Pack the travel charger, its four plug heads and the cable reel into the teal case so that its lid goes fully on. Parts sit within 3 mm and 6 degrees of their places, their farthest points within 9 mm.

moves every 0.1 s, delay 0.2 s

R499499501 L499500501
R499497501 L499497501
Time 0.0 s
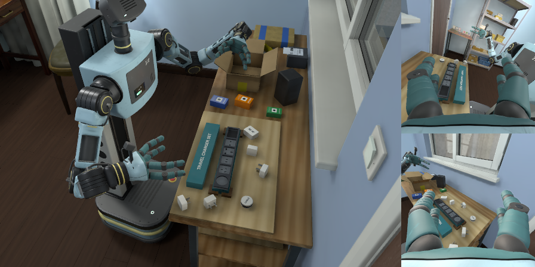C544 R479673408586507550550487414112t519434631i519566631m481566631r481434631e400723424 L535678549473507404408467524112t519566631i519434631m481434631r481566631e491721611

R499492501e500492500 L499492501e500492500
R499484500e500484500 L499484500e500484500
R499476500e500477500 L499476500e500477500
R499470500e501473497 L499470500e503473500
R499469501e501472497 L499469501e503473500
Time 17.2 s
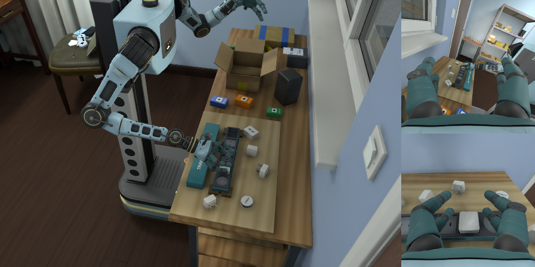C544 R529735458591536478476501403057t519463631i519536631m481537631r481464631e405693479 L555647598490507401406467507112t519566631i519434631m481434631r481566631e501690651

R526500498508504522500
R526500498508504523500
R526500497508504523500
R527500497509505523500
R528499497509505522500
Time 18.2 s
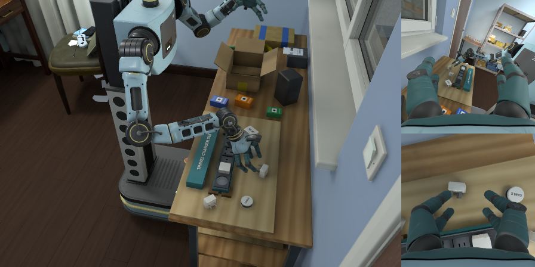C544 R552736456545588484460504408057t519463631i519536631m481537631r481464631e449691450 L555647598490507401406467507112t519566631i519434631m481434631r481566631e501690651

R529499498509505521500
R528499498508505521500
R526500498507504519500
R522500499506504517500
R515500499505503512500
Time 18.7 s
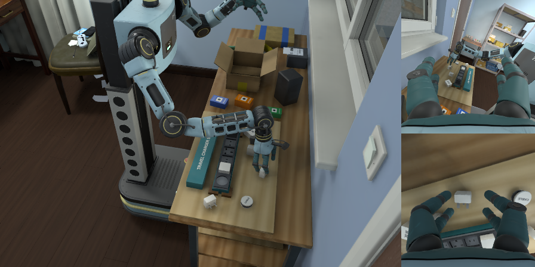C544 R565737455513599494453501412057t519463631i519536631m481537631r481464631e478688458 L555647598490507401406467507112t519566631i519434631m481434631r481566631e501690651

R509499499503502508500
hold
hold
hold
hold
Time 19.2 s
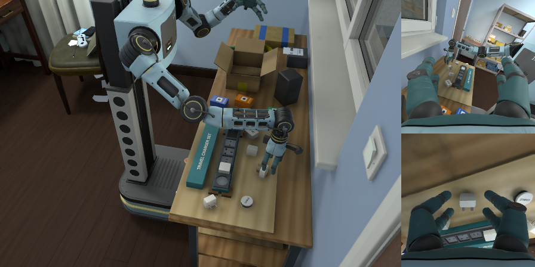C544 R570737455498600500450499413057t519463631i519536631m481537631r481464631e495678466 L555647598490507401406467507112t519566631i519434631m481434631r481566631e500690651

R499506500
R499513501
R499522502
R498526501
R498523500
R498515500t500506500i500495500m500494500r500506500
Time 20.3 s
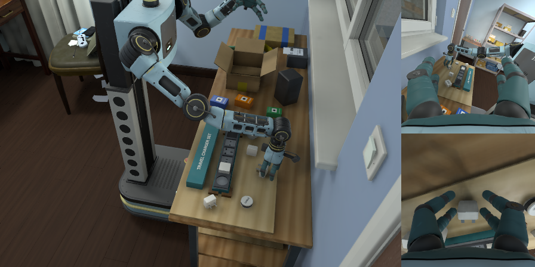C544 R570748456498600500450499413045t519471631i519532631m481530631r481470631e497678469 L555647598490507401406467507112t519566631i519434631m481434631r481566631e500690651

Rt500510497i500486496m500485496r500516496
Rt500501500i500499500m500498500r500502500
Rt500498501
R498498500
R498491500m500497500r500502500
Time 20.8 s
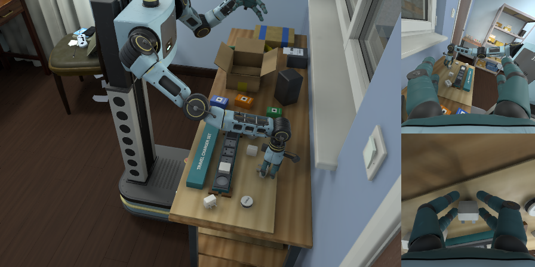C544 R570748456498600500450499413027t519478630i519522630m481527631r481473631e497678470 L555647598490507401406467507112t519566631i519434631m481434631r481566631e501690651

R498481500i500501500r500503499
R499466500
R499455500m500497500r500504499e496493486
R498456500m500496499
R498466500
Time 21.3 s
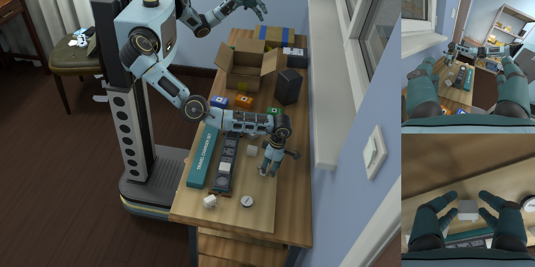C544 R570742456498600500450499413036t519474631i519526631m481528632r481472631e496679467 L555647598490507401406467507112t519566631i519434631m481434631r481566631e501690651

R498481500m500495499r500504499
R499491500
Rr500505499
Rm500495499
hold
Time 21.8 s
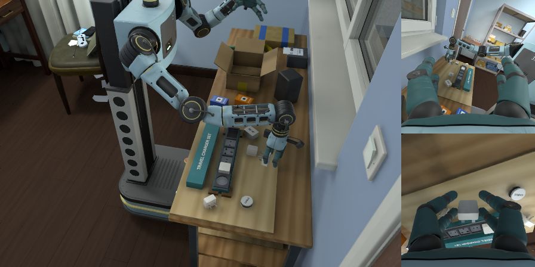C544 R570729456498600500450499413036t519474631i519526631m481528631r481472631e495677463 L555647598490507401406467507112t519566631i519434631m481434631r481566631e501691651

Rm500494499
R499500499499499500500r500506499
R498501496498496500500
R497501492495491500500
R495502488492485500500
R494502483489478501500m500493499r500507499e495504497
R493502479486472502500e494505496
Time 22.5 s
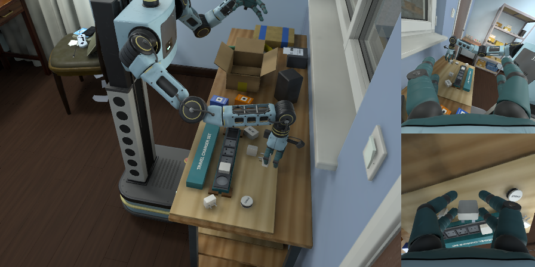C544 R570730454498600497454497411036t519474631i519526631m481527631r481472631e494676463 L555647598490507401406467507112t519566631i519434631m481434631r481566631e501691651

R493502476483467504500m500493498e492505495
R492502474480461507500e490505493
R492500473478456510500e489505492
R491498472476451515500r500508499e487505491
R491497473473447519500e486505490
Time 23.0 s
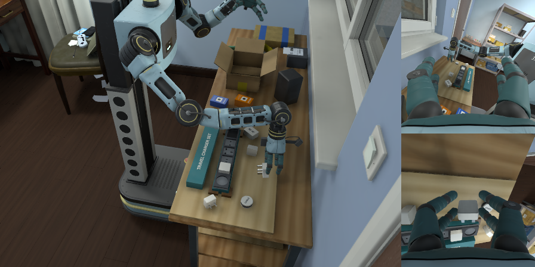C544 R568731445500597475497475403036t519474631i519526631m481527631r481472631e491679460 L555647598490507401406467507112t519566631i519434631m481434631r481566631e501691651

R491495475471444524500m500493499e484506490
R491494479469442530500e482506490
R492492484466441535500m500492499r500509498e482505489
R493491489464440540500e480505489
R493491496462440545500m500492498e479504488
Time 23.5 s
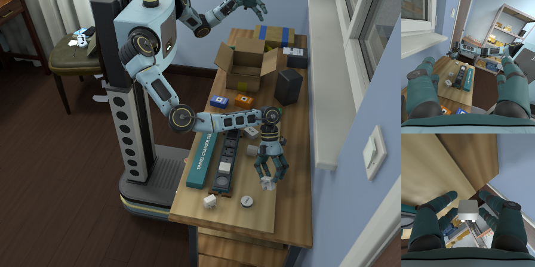C544 R564729432509580440574455450036t519474631i519526631m481527631r481473632e483681456 L555647598490507401406467507112t519566631i519434631m481434631r481566631e501690651

R492492503459442549500e478503488
R491493511456444552500m500491498e478502488
R489495518454447553500e477502489
R487496525451450554500r500509497e476501489
R485498531449453553500e476500489
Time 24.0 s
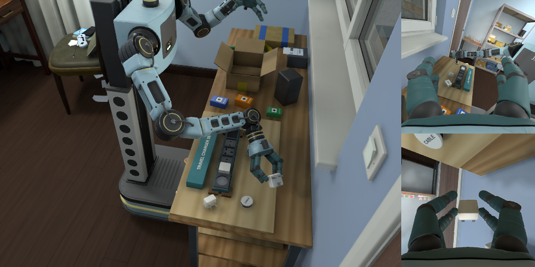C544 R562725431532548419587518545036t519474631i519526631m481527631r481473632e474683450 L555647598490507401406467507112t519566631i519434631m481434631r481566631e501690651

R482500536447456551500e477498490
R479501540447459548500r500509498e477497490
R475502543446462545500m500490498e477496490
R473502545447464541500e478495491
R470502545448467536500r500510498e479494492
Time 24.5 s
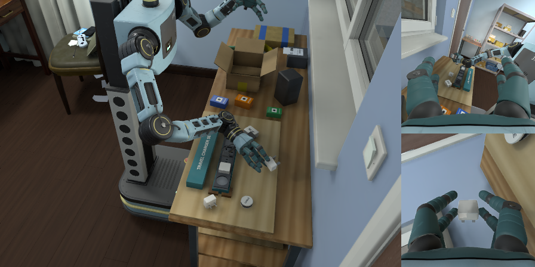C544 R556723445563523426501595531036t519474631i519526631m481527631r481473631e463682444 L555647598490507401406467507112t519566631i519434631m481434631r481566631e501690651

R469502544450470532500e480493492
R468501542452472527500e482494493
R468500539455475523500e483493493
R469498535459477519500m500489498e485493494
R471497532463480515500e487493494
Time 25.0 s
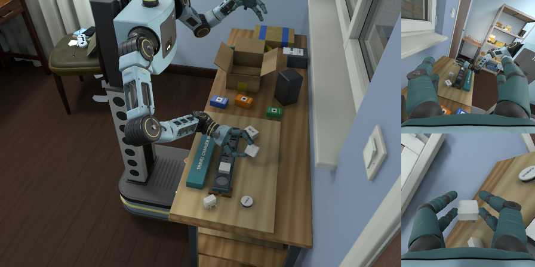C544 R544724465585515450456571446036t519474631i519526631m481527631r481473631e453680441 L555647598490507401406467507112t519566631i519434631m481434631r481566631e501690651

R474496528468482512500e489493495
R477496524472485509500e490494496
R481496519477488507500m500489497r500511498
R485496515482491505500
R489497511488493503500
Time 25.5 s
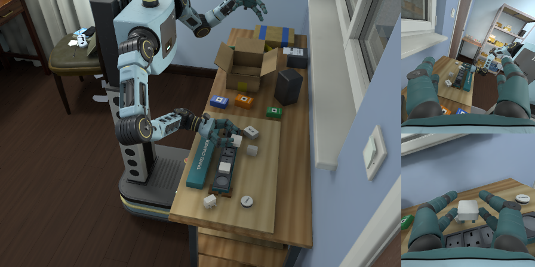C544 R531723479594514470468519407036t519474631i519526631m481527631r481473631e448676438 L555647598490507401406467507112t519566631i519434631m481434631r481566631e501690651

R493498506493496501500
hold
Rm500489497r500512498
hold
R499499500500500500500
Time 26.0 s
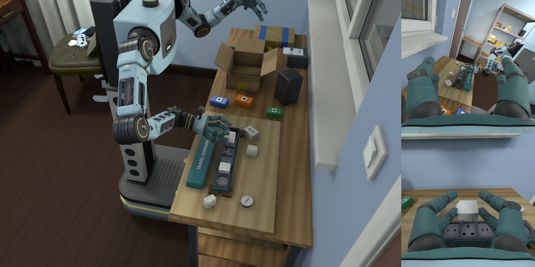C544 R527722484596514477476500403036t519474631i519526631m481526631r481473631e446675437 L555647598490507401406467507112t519566631i519434631m481434631r481566631e501690651

hold
R499500500r500513497
R499505500
R499511500
R499521501500500499500
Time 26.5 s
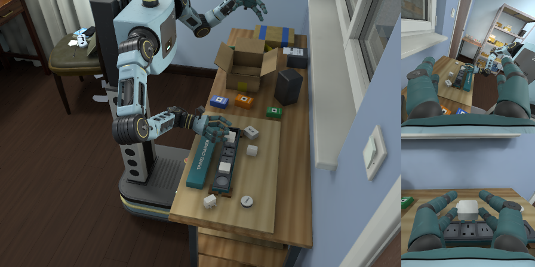C544 R527722484596514477476500403036t519474631i519526631m481527631r481473632e446675437 L555647598490507401406467507112t519566631i519434631m481434631r481566631e501690651

R499528501499499498500
R499531501r500513496
R499528500
R499521500500500500500r500513496
R498514500m500488498
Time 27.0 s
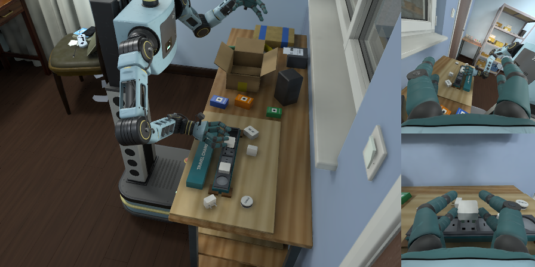C544 R527731484597511477477500403036t519474631i519526631m481527631r481473631e447680441 L555647598490507401406467507112t519566631i519434631m481434631r481566631e501690651

R498509500
R499505500m500487498
hold
R499501500m500486497
R499500500
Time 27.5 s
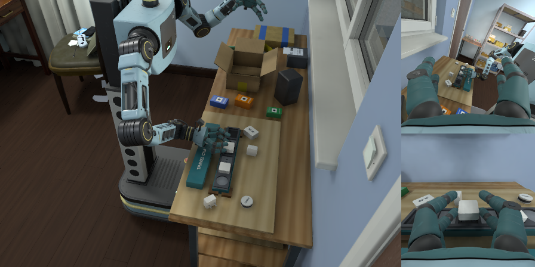C544 R527737484597511477477500403036t519474631i519526631m481528632r481474631e448684443 L555647598490507401406467507112t519566631i519434631m481434631r481566631e501690651

Rm500486496
hold
R499500500t500493500i500507500m500493497r500505498
R499503500t500489500i500510500m500498498r500500499
R499506500m500500498r500499499
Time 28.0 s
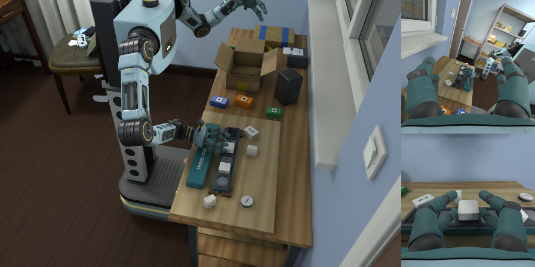C544 R527738484597512477477500403036t519474631i519526631m481527631r481474631e448684443 L555647598490507401406467507112t519566631i519434631m481434631r481566631e501690651

R499508500i500506500m500502499r500498500
R499508500m500503500r500497500
Rm500505500r500496500
R499502500m500507501r500494501
Rm500506501r500494501
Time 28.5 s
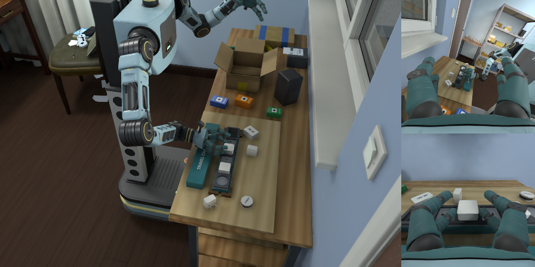C544 R527740484597511477477500403057t519463631i519536631m481529630r481470630e448685444 L555647598490507401406467507112t519566631i519434631m481434631r481566631e501690651

hold
Rm500503501
R499498500 L499500499
R499493500m500501500 L499504496502499500500
R499486498500501500500 L500509492504498500500
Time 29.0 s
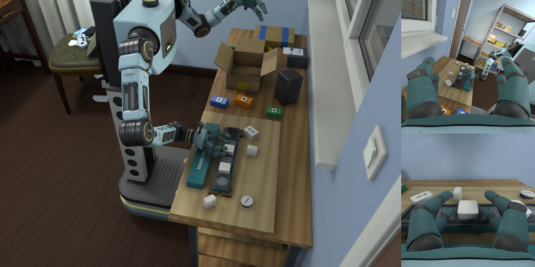C544 R527741485597512477477500403057t519463631i519537631m481536631r481464631e448685444 L555647598490507401406467507112t519566631i519434631m481434631r481566631e501690651

R497476492501503501500 L501519484507496500500
R495469483502506502500t500501500i500499500m500499500r500501500 L501528475511495500500t500493500i500507500m500507500r500493500
R491467471503511504500t500506499i500491499m500491499r500509499 L502538467515493500500t500488500i500512500m500512500r500488500
R488471460504516505500t500501500i500498500m500498500r500502500 L503544461518492499500t500488500i500512500m500512500r500488500
R486478453506519506500t500508499i500488498m500488498r500512498 L504548458519491499500t500489500i500511500m500511500r500489500
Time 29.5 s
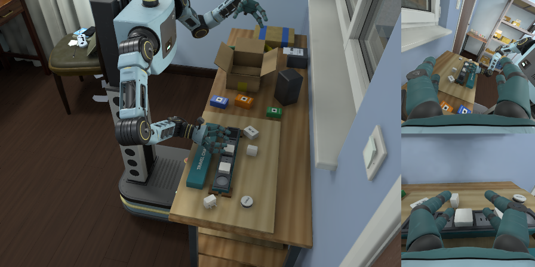C544 R526732481595514473473501404056t519464631i519536631m481536631r481464631e446681441 L556655591495517402406467500109t519562631i519437631m481437631r481563631e499691651

R485484448506521507500t500499500i500502500m500502500r500498500 L504550457520490500500t500489500i500511500m500511500r500489500
R484490446506522507500 L504551457520490500500t500489500i500511500m500511500r500489500
R484495446506522508500 L504551457520490500500t500489500i500511500m500511500r500489500
R484499446506522508500 L503550457520490499500t500496500i500510500m500510500r500490500e509503491
R484503446506522508500r500498500 L503550457520490499500t500496500i500504500m500504500r500496500e513505484
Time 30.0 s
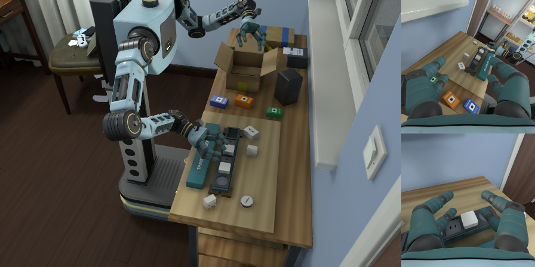C544 R519725459581527449446504416049t519467631i519532631m481532631r481468631e441668434 L559677572507544411407470478073t519544631i519455631m481455631r481545631e496692652

R484507445506522508500 L504550457519490499500t500497500i500504500m500504500r500496500e516507477
R484512446506522508500 L504550457519490499500t500495499i500506499m500506499r500494499e518507471
R486516450506520507500 L504550457520490499500t500488498i500518497m500518497r500482497e519508465
R488518458505517506500 L504550456520490499500t500495499i500507499m500507499r500493499e519509458
R491515470503512505500 L504550456520490499500t500503500i500496500m500496500r500504500e518508453
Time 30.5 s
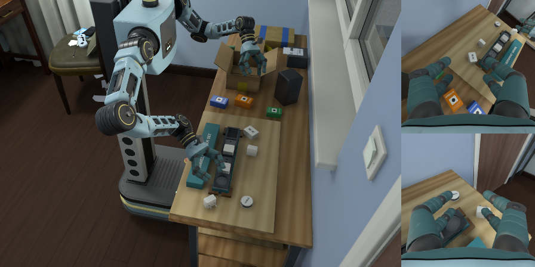C544 R512728434557542429421503438052t519466631i519534631m481534631r481466631e439658431 L561701554519568429412480457056t519536631i519464631m481464631r481536631e502694644

R494511483502507503500 L504549457519490499500r500509501e516507450
R497506493 L503544462517491499500t500505501i500493501m500493501e513504452
R498502498 L503537468515493499500
R499500500500501500500 L502526477511495500500
R499499501 L501517486507496500500e508496481
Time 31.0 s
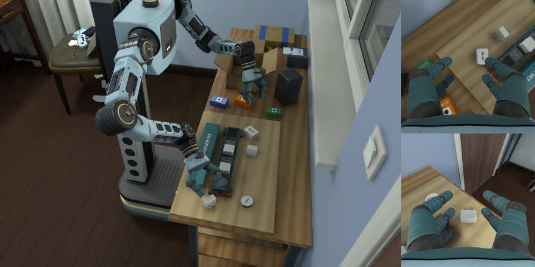C544 R509734423544548424413501450052t519466631i519534631m481534631r481466631e439657431 L564723535527585455419495442057t519537631i519464631m481464631r481536631e510698625

L500508494e506496492
L500503499
hold
hold
hold
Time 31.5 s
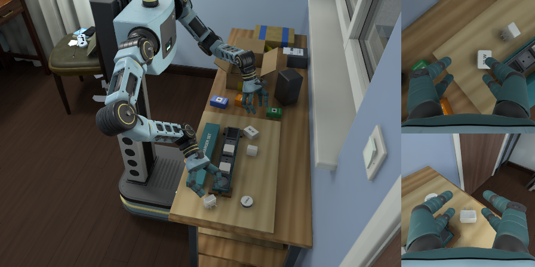C544 R509734423544548424413501451052t519466631i519534631m481534631r481466631e439657431 L564729530529588463422500438058t519537631i519463631m481463631r481537631e513697616

hold
hold
R500499502
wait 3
R499505501
R499512502
R499521502
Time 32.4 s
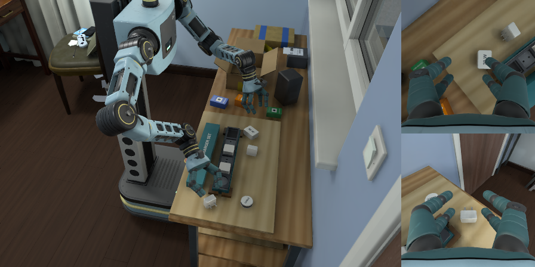C544 R509734423544548424413501451052t519466631i519534631m481534631r481466631e439657431 L564729530529588463422500438058t519537631i519463631m481463631r481537631e513697616

R499526502
R499523501
R499516501t500505500i500495500m500495500r500505500
R499508501
Rr500505500
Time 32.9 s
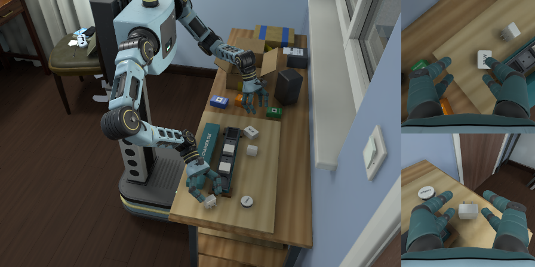C544 R509743423544548424413501451052t519466631i519534631m481534631r481466631e441663432 L564729530529588463422500438058t519537631i519463631m481463631r481537631e513697616

R499501501t500504500i500495500m500495500r500505500
Ri500495499m500495499r500505499
Rt500511498i500483496m500483496r500517496
Rt500518494i500473490m500472490r500528490
Ri500476491
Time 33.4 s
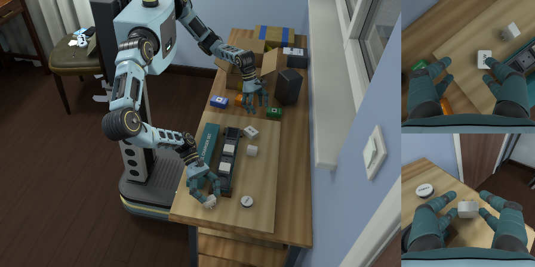C544 R509745423544548424413501451037t519473631i519526630m481528631r481472631e441665433 L564729530529588463422500438058t519537631i519463631m481463631r481537631e513697616

R500497501t500492503i500511504m500500501r500500501
R500490501i500520507r500500501
R500480501t500488504
R499464501r500502500
R499449501m500498500r500503500 L499499502
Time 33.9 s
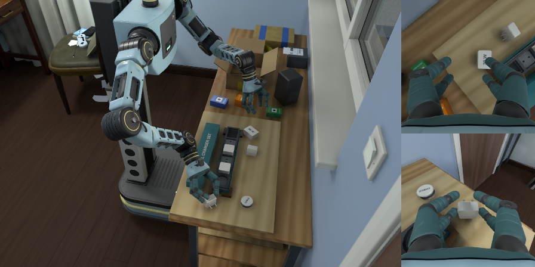C544 R509743423544548424413501451028t519476631i519520630m481528631r481472632e441664433 L564729530529588463422500438058t519537631i519463631m481463631r481537631e513697616

R499439501m500497500
R500438501500500500500r500503499
R500449501m500496499r500504499
R500463501
R500480501m500496499r500504499
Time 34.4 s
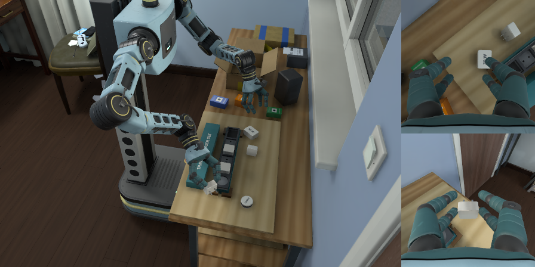C544 R509721424544548424413501451036t519474631i519526631m481528632r481472632e437649430 L564729531529588463422500438058t519537631i519463631m481463631r481537631e513697616

Rm500496499
R500497501m500495499
hold
R499499501r500505499
hold
R501501504502501498500m500494499
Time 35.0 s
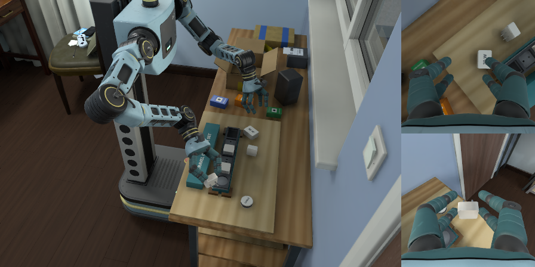C544 R509714424544548424413501451036t519474631i519526631m481528631r481472631e434643430 L564729530529588463422500438058t519537631i519463631m481463631r481537631e513697616

R506505513507503493500
R513510526516508485500m500494498r500506498
R519516541525514477500
R523520555535521471500
R525522568543528466500m500494499r500506499e521549507
R524521578550535464500m500493499e520556513
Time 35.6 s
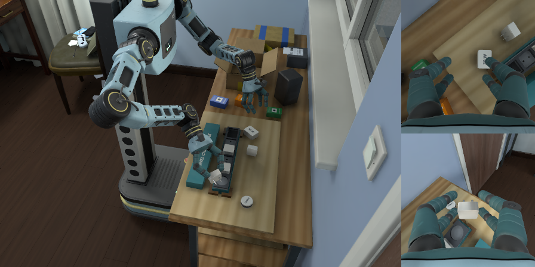C544 R513717431545554429411522460036t519474631i519526631m481527631r481473631e437649430 L564729530529588463422500438058t519537631i519463631m481463631r481537631e513697616

R521518584555542465500r500507499e518561520
R517513584558548469500e515560527
R513508582559552474500m500493499e511558533
R509503575557553479500e507553536
R506499566552551485500m500492499e503547537
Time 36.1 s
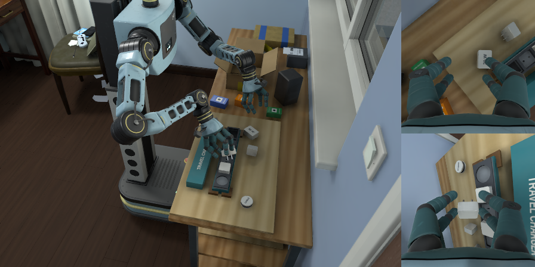C544 R523727465546576453437565543036t519474631i519526631m481527631r481473631e446673436 L564729531529588463422500438058t519537631i519463631m481463631r481537631e513697616

R503497554545546491500
R501495542536538495500r500508499
R500496529526528498500m500492498
R500497517516517499500
Rm500491498
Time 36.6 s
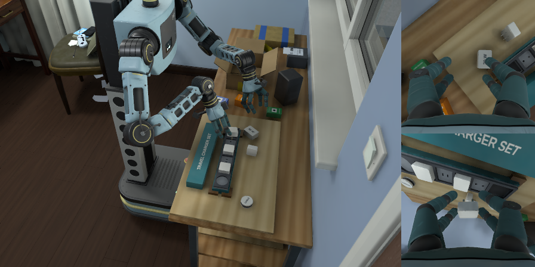C544 R526727493540590486506513599036t519474631i519526631m481527631r481473631e448693452 L564729531529588463422500438058t519537631i519463631m481463631r481537631e513697616

hold
Rr500509498
R499499501500500500500
hold
R499501501
R499505501500500499500r500510498
R499512501499500498500m500491498
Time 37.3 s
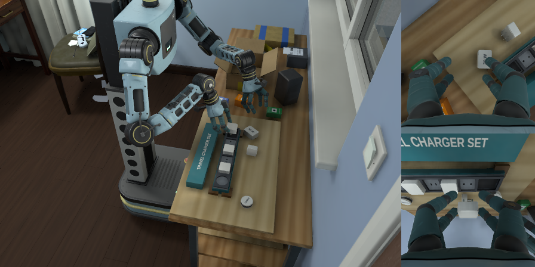C544 R526727498539592492522499598036t519474631i519526631m481527631r481473631e447696456 L564729531529588463422500438058t519537631i519463631m481463631r481537631e513697616

R499522501499500497500
R498530501499500496500
R498531500499500496500
R498528501499500497500m500490498
R498521501r500510497
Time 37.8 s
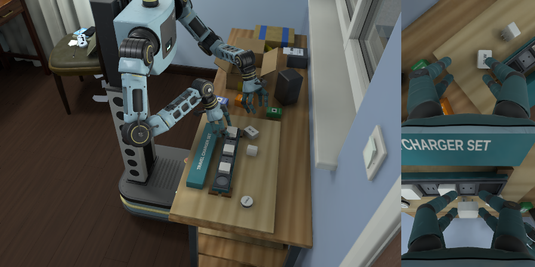C544 R526734498542591492522499598036t519474631i519526631m481527631r481473631e444696456 L564729531529588463422500438058t519537631i519463631m481463631r481537631e513697616

R499514501r500511497
R499508500500500499500
R499504500
R499502500m500490497
hold
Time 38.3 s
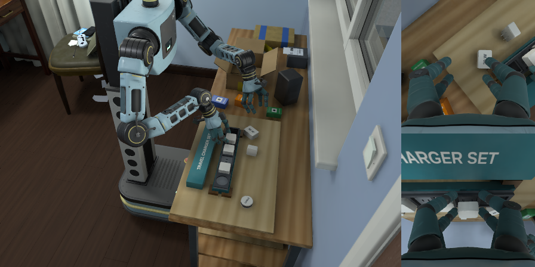C544 R526743498544589491522499598036t519474631i519526631m481527631r481473631e441697456 L564729531529588463422500438058t519537631i519463631m481463631r481537631e513697616

Rm500489497
hold
hold
Rt500491500i500509500m500498499r500502499
R499500501t500488500i500512500m500503499r500497499
Ri500511500m500505499r500495499
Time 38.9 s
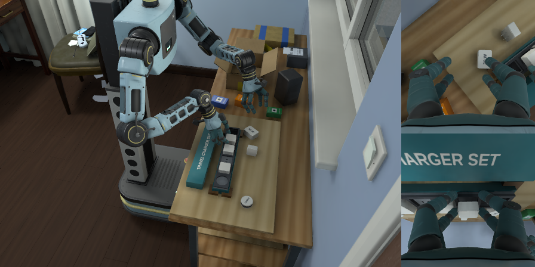C544 R526743498545589491522499598036t519474631i519526631m481527631r481473631e441696456 L564729531529588463422500438058t519537631i519463631m481463631r481537631e513697616

Rm500506500r500493500
Rt500498500m500507500r500492500
Rm500507501r500492501
Rr500493501
hold
